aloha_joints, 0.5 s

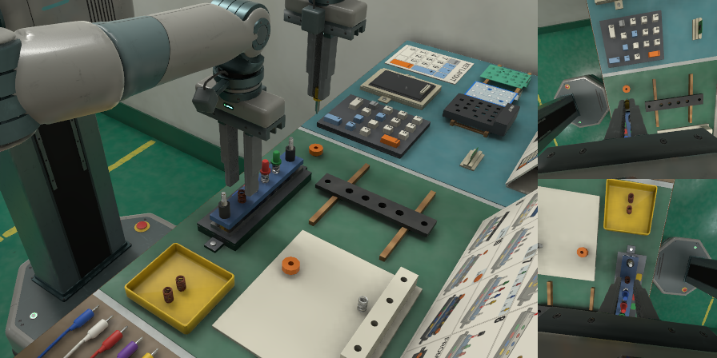R joints 103 23 -101 115 -81 80 2, 507 -48 84, -1 0 -100, -100 4 1, 29. L joints 117 39 -109 118 -72 79 -19, 517 175 149, 0 -1 -100, 100 -5 0, 10. Torso joints 597. Base. Camera 904 -568 622, -43 65 -63, 83 56 0
[2.044, 0.684, -1.902, 2.058, -1.258, 1.384, -0.333, 0.08, 1.805, 0.409, -1.760, 1.998, -1.410, 1.400, 0.028, 0.22, 0.597, 0.000, 0.000, 0.000]

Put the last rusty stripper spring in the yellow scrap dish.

[2.044, 0.680, -1.901, 2.057, -1.258, 1.384, -0.330, 0.00, 1.802, 0.414, -1.762, 2.005, -1.417, 1.396, 0.028, 0.22, 0.597, 0.000, 0.000, 0.000]
